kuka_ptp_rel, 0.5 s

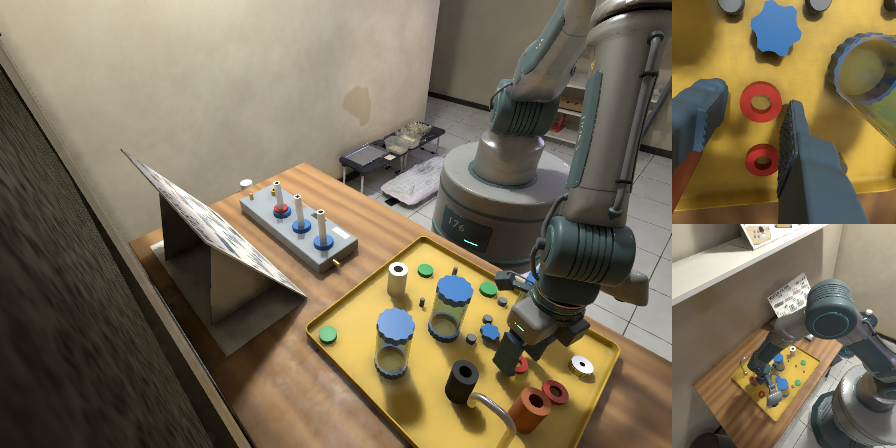R joints -34 36 110 7 38 -46, 436 296 36, -9 2 -100, -96 26 9, 45. Torso joints 142. Base. Camera 857 328 569, -47 -61 -64, -77 63 -4

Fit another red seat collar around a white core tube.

PTP_REL {A1 -0.14, A2 1.11, A3 0.44, A4 -0.40, A5 -1.83, A6 0.36}
GRIP(42.1)
